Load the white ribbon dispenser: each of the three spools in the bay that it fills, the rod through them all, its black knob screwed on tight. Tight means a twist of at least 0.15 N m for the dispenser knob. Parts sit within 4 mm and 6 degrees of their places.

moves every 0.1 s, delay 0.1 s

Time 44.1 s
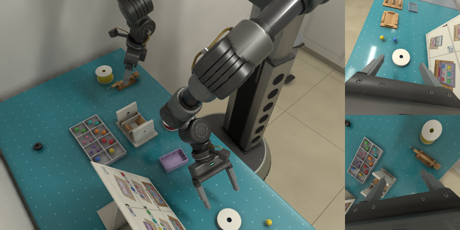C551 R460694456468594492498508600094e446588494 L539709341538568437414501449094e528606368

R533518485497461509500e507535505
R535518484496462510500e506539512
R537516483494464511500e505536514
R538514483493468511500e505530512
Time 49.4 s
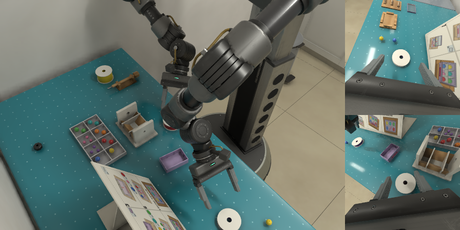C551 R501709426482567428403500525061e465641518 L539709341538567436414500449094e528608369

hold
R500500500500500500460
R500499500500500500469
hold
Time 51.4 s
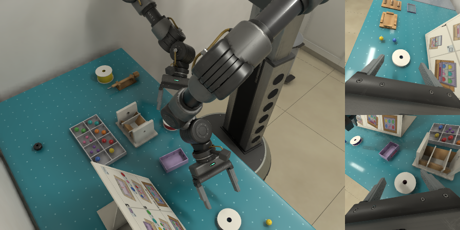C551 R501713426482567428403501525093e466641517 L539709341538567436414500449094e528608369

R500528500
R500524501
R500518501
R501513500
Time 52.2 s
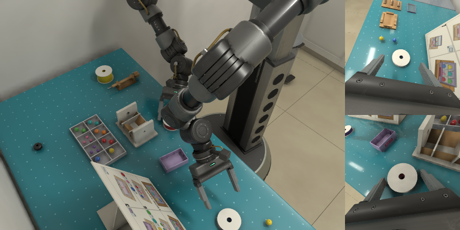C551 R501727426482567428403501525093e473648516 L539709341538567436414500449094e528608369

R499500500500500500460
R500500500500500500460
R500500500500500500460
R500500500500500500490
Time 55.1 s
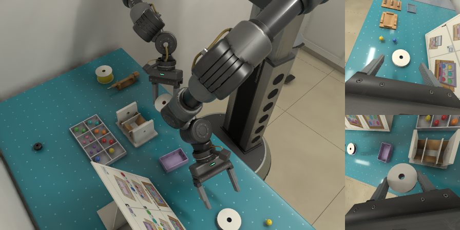C551 R494699424502589455419528552071e459632510 L539710341538567436414500449094e528608369

R486491499515525475500e495483481
R486494498513529475500
R486496497511532476500
R487496496510533477500
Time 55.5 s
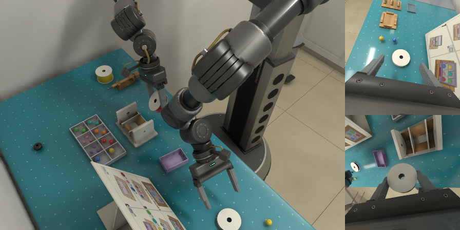C551 R488697424518593468453537580071e458628505 L539710341538567436414500449094e528608369

R488498494510535478500
R489499493509536479500
R488500491508535480500
R486500489507535479500
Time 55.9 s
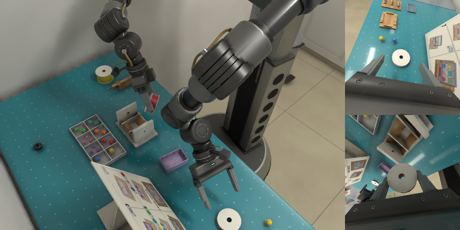C551 R483696421531589467511531594071e460629504 L539709341538567436414500449094e528608369

R486501487505534478500
R485501486504533478500
R485501487502528481500
R487501488501523485500
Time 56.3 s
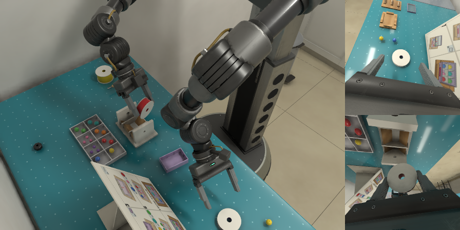C551 R476696415541579454566509575071e463633505 L539709341538567436414500449094e528608369

R491500490500517489500
R495500493500512492500
R497500497500506496500
hold
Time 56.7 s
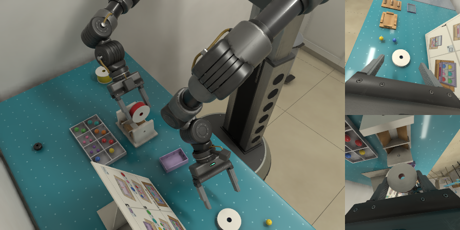C551 R473696412541574447579500562071e464635506 L539709341538567436414500449094e528608369

hold
R500500500500500500500
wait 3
R498511502
R497523503
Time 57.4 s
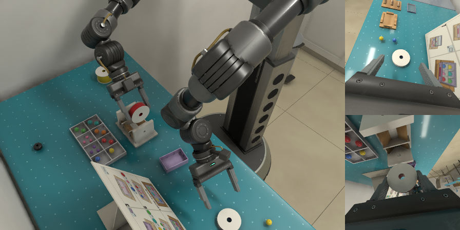C551 R473696412541574447579500561071e464635506 L539709341538567436414500449094e528608369

R499530501
R501531497
R502529497
R501524499
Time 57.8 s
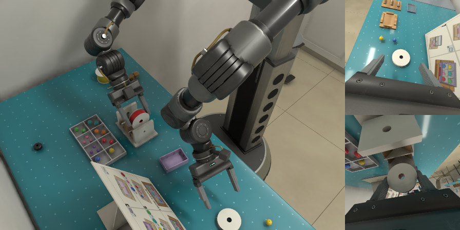C551 R473708412542574447579500561071e467636502 L539709341538567436414500449094e528608369

R500519500
R499515500
R499509501
R500503500
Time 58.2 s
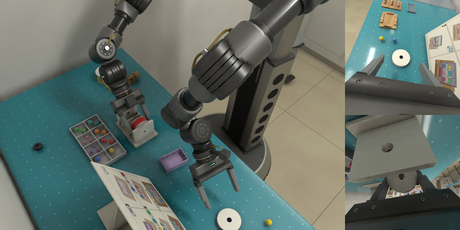C551 R473717412541574447579500561071e471635495 L539709341538567436414500449094e528608369

hold
hold
L503508495e508508496
L506518490e514516495
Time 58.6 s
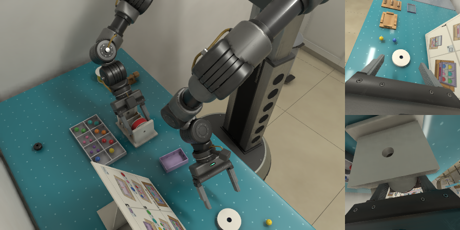C551 R473718412541574447579500561071e471635495 L539711340538567436414500449094e529609368

R500500500 L509527485500500501500e520525495
L510530483e523528496
L510527485e521526498
L507521488e516520500
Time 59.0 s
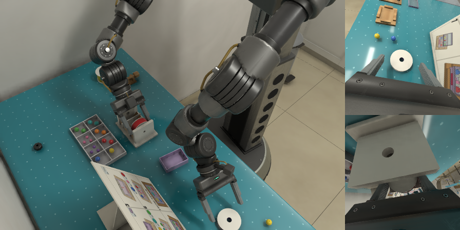C551 R473718412541574447579500561071e471635495 L543721334538567436414500449094e535618367

L504515491e512515501
L503511494e508510501
L502506497e505505500
hold
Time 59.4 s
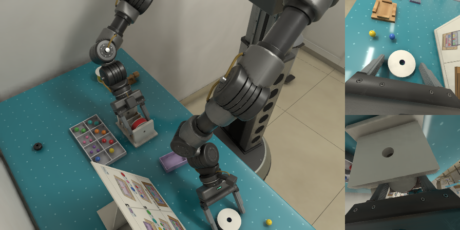C551 R473718412541574447579500561071e471635495 L544727331537567436414500449094e541625367

hold
L500500501500500500460
L500500501500500500460
L500500500500500500460
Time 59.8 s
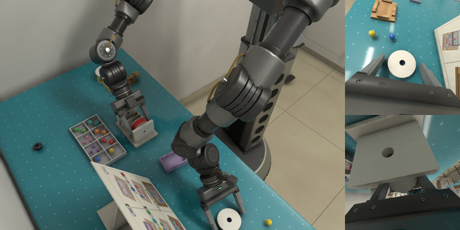C551 R473718412541574447579500561071e471635495 L544727331537567436414499449092e541625367

L500500500500500500460
L500500500500500500460
L500500500500500500490
L500498500500500500490
L500491500500500500490
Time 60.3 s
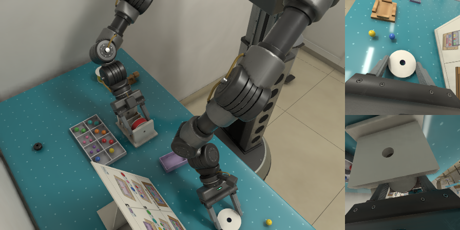C551 R473718412541574447579500561071e471635495 L544727331537567436414499449071e541625367

L500481500
L500472500
L500467500
L500469500
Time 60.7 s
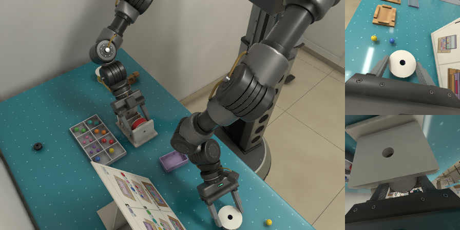C551 R473718412541574447579500561071e471635495 L545720331537567436414499450071e541619362

L500475500
L500486500
hold
hold
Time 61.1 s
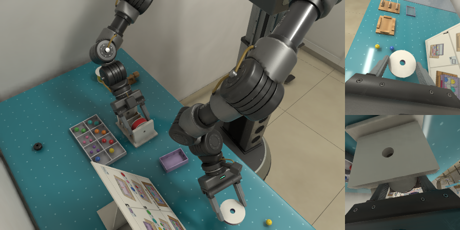C551 R473718412541574447579500561071e471635495 L544710331537567436414499450071e542611357

L500500500
R500500500500500500523
hold
hold
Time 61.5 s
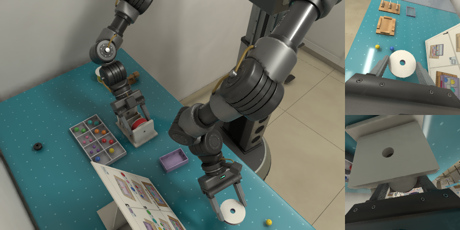C551 R473718412541574447579500561080e471635495 L545710331537567436414500449071e542612357

hold
R500498500 L500499501501500500500
R500490501 L495496508503499501500
R499479503 L488493517506499504500
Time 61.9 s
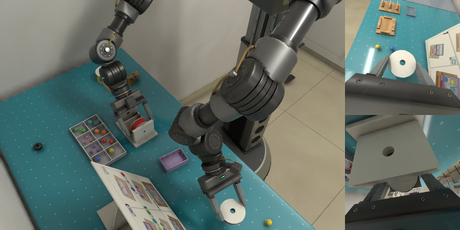C551 R473717412541574447579500561094e471635495 L544709331537568436414500449071e542611357

R497470505 L480489527509498506500e493479495
R498466508501498501500 L474485534511498508500e491474495
R501469516505490504500 L469483540514498509500e495474493
R504476525509482508460 L466484543516498510500e495473494
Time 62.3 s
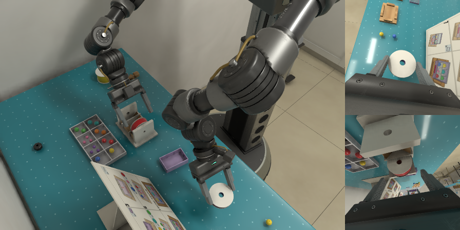C551 R472704415541576449578500563094e466636504 L535704343531579447415499447071e540604355

R506486530511477512460 L464486544517498511500
R507494533512474515460e483472491 L462487545517498512500
R507497535511472517467e480467490 L461488546517499512500
R506498536510472518500e481466491 L459490546517500512500
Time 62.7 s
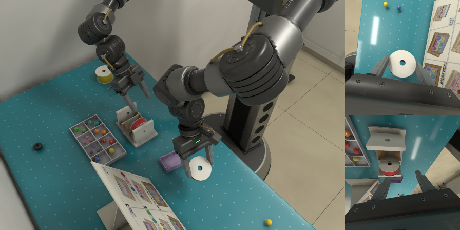C551 R475699429536591479548501588054e457624502 L518698365517594472417498445071e539593353

R505498536508472519500e483467491 L458492546518500513500
R504497535507471521500e486466490 L458493546518500513500
R504496534504471521500e488465489 L460494545518500513500
R505496532502471521500e490462487 L459494546519500513500
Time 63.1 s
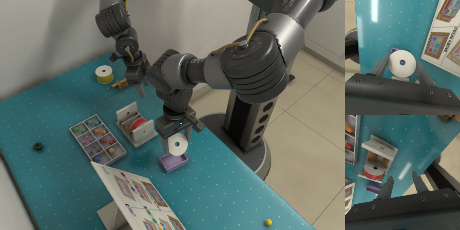C551 R477698444512599498508501600050e450610499 L501695384499600496417497444071e539593352

R504496532500472521500e493468488 L460494545519499512500
R504495531497472521500e497475488 L459495545519499512500
R504494529495471520500e500481489 L458498546519499513500
R504494527494473518500e502489491 L459500545519499513500
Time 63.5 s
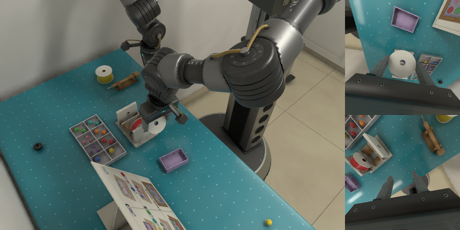C551 R479696455485599494471501596050e449601495 L486693401485597520418499443071e539596353

R504495522493477516500 L460503544519498513500
R505496518493481513500 L461505541518498513500
R504497513495486509500 L466506535516497512500
R502499508497491505500 L472506529513497510500
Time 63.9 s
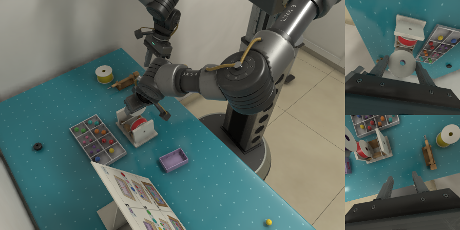C551 R481694464469592477442501581050e450599493 L469694419468584544419500441071e539607357

R501500504498495503500 L480506520509498507500e499518511
L486504514506499505500e498511508
R500500500500500500500 L493503507504499503500e500506504
Le501503501
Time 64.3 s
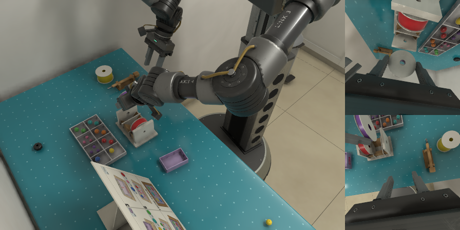C551 R481694466467590473437500577050e450601493 L461696427460575553421500439071e538615362

hold
hold
hold
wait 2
L501508499
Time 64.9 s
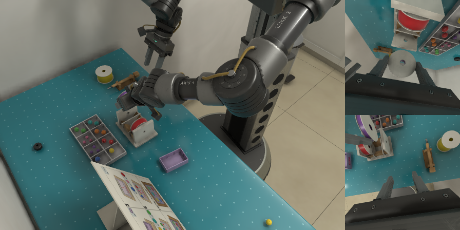C551 R481694465467591473437500578050e450601493 L461696427459574553421500439071e538616363

L502517498499500500500
L502525499
L499527501
L498526502
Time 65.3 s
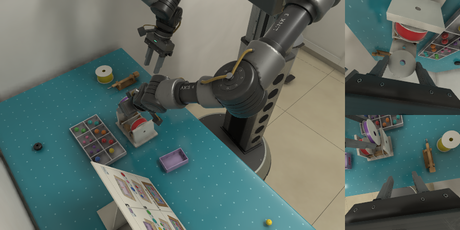C551 R481694465467591473437500578050e450601493 L462704427459574553421500439071e538619365

L498524502
L499520502
L500517501
L501515500
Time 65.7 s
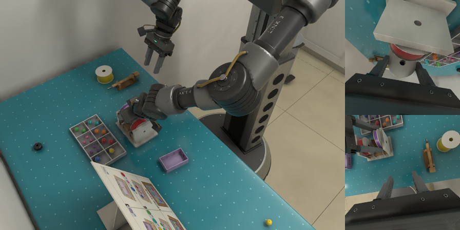C551 R481694465467591473437500578050e450601493 L461714428459574553421500439071e537625371

L501512499
L500506500
L500502500
hold
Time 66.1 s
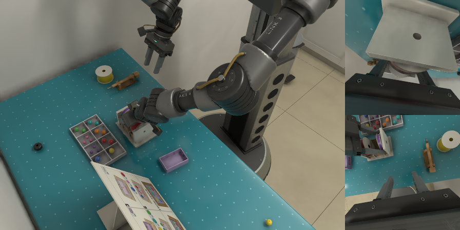C551 R481694465467591473437500578050e450601493 L461718428459574553421500439071e537628373

hold
L500500500500500500523
hold
hold
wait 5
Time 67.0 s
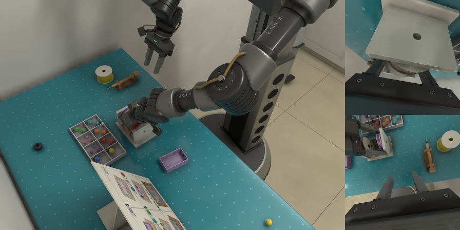C551 R481694465467591473437500578050e450601493 L461718428459574553421500439089e537628374

R503496503e503494492 L501494499
R508489509e509486479 L502483498
R513482513e517477464 L503472497
R516478517e530469449 L503465496
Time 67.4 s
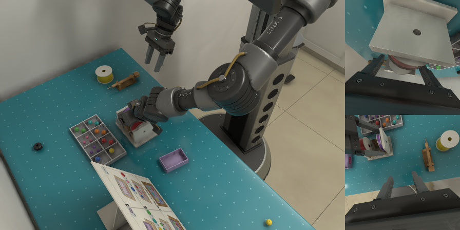C551 R482692467468591473437501578050e451598489 L461715427459574553421500439094e538626371

R514478517e536468447 L503467496
R510483514e534477458 L502474497
R506490509e523489475 L502485499
Re511496489 L499493500
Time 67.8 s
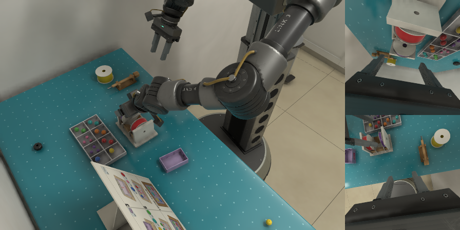C551 R488683473468591473437501578050e464586470 L463702426459574553421499439094e540619364

hold
hold
L501500500
B500500496
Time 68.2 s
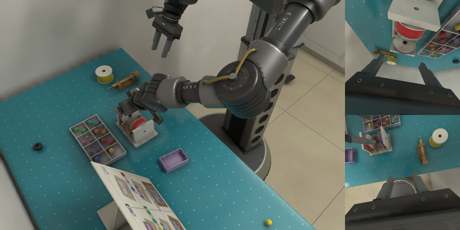C551 R488682475467591473437500578050e467586467 L462700426459574553421500439094e540618363

B500500485
B500500469
R499500502 L498500503 B500500453
R498500503 B500500441
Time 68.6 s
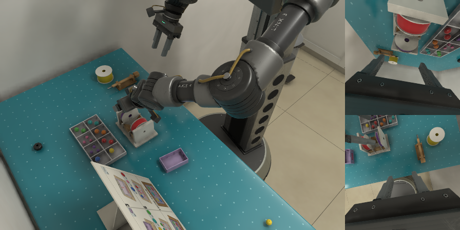C551 R488682478466591475441500580050e466586472 L460700430461574555418500442094e534618365

B500500434
B500500431
B500500431
B500500436
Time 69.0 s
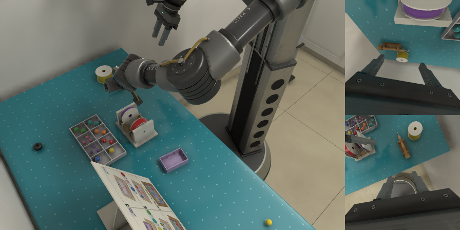C551 R487682496462591482457500590050e464585494 L450700455473574561409500459094e511618376

B500500446
B500500458
B500500473
B500500487
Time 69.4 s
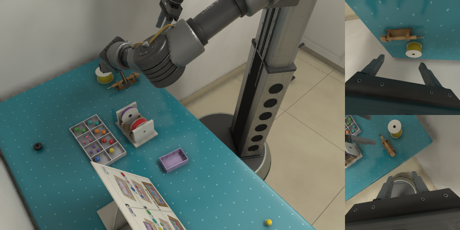C551 R489682511460591488473500596050e467585513 L446700476483575564403500475094e492618388

R501500498 L501499497 B497500490
B493500479
L501499501 B488500464
L501499504 B484501450
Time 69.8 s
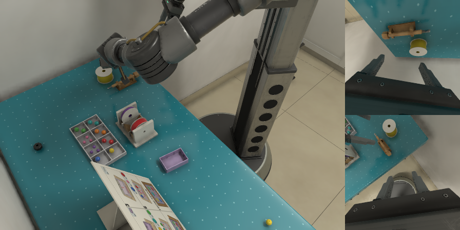C551 R491682515459591490477500597050e469586518 L447700482486574566402500480094e489618392

B481501439
B479501432
R501499501 L500500500 B478501430
B477501429
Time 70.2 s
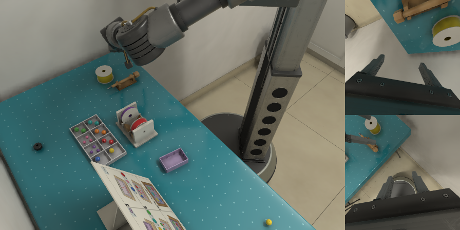C551 R505682530458591497495500600050e483586537 L455700506498574567400500497094e481618410

B478501433
B481501441
B485501452
R498501499 B489501465
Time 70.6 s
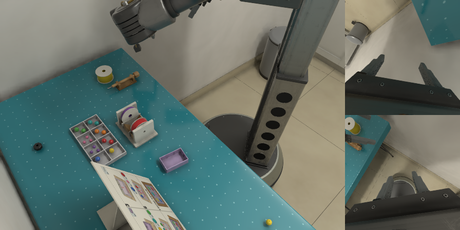C551 R524682544458591506515500599050e504586554 L470700530511574566401500517094e476618431

L499501498 B494500481
R498500498
L498500497
R499500499
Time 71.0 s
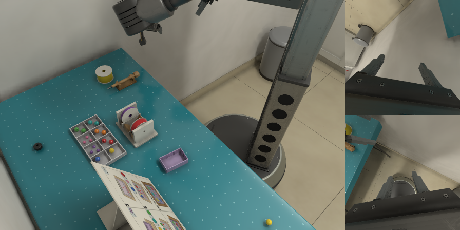C551 R530682548459591509522500598050e511586560 L476700538516575565403500524094e475618438

hold
L501500501
hold
hold
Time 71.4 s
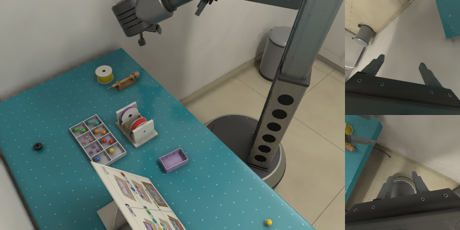C551 R530682548459591509521500598050e511586560 L476700537516574565403500524094e475618438

hold
L497502495496502501500
L494503491491505502500
L489505487486508504500
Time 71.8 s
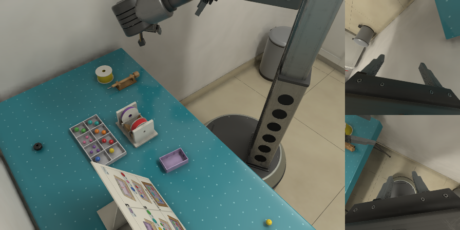C551 R530682547459591509521500598050e511586560 L475701536516576563403500525094e475617438

L486507483482510506500
L483508478478511508500
L481508475476512510500
L479507474475513512500
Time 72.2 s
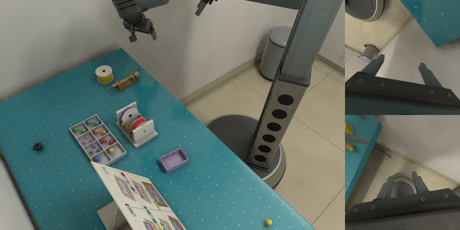C551 R530682548459591509521500598050e511586560 L470703529516590541407500538094e472609449

L478506474475514513500
L477506474476514514500
L476506475477513515500
L476505475478513516500
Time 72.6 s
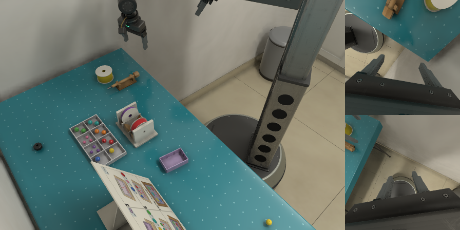C551 R530682548459591509521500598050e511586560 L460706518503600506417500555094e474602466

L475503475479514517500e517508530
L475503475479514519500e519515524
L476504476480513520500e520519521
L476504478482513520500e518521514
